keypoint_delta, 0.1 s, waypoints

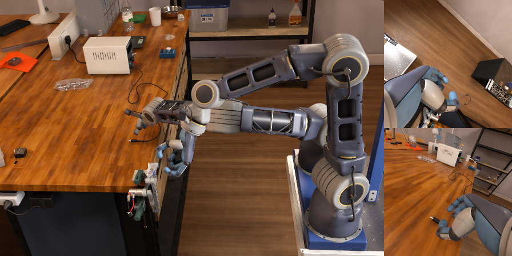R -272 937 1396, -53 85 4, 7 0 100, 14, tips 14 20 90, 14 58 92, 5 36 62, -8 34 55. L -122 694 874, -92 39 -8, -39 -82 42, 14, tips 14 -20 90, 14 -58 92, 5 -36 62, -9 -34 56. Camera 2003, -3 56 83, 100 6 0

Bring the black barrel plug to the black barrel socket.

R486540500499500497501500506t500499501i500500500m501500500r500500498 L489504505500504488508513493t500501501i500500500m500500498r500500498
